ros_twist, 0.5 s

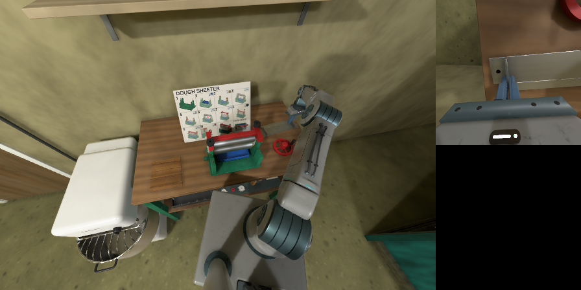R 739 -175 19, -1 -1 -100, -50 87 -1, 3. Base. Head 11 56. Camera -6 164 735, 54 11 -83, 20 -98 0

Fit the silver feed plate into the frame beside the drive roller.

twist: {linear: {x: -0.079, y: -0.006, z: 0.191}, angular: {x: 0.01, y: -0.01, z: -0.02}}
gripper: {position: 0.000}
cmd_vel: {linear: {x: 0.000, y: 0.000}, angular: {z: 0.000}}
head: {pan: 0.00, tilt: 0.00}
